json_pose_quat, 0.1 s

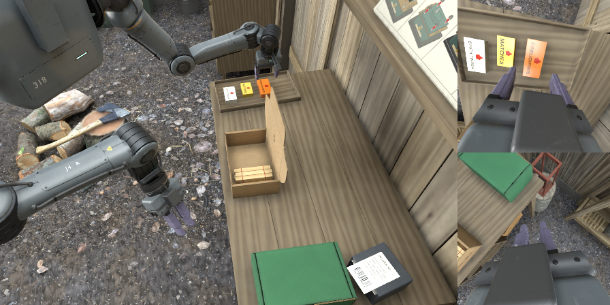R 528 -101 212, 58 -10 -81, -1 -99 11, 26. L 332 685 109, -13 16 -98, 76 65 0, 72. Base. Camera 883 -363 989, -39 52 -76, 83 55 -5
{"right": {"position": [0.528, -0.101, 0.212], "rotation": [0.053, 0.951, 0.009, 0.304], "gripper": 0.026}, "left": {"position": [0.332, 0.685, 0.109], "rotation": [0.095, -0.415, -0.904, -0.046], "gripper": 0.072}, "base": [0.000, 0.000, 0.000]}

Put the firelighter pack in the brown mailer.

{"right": {"position": [0.529, -0.101, 0.212], "rotation": [0.052, 0.951, 0.010, 0.304]}, "left": {"position": [0.327, 0.691, 0.095], "gripper": 0.069}}
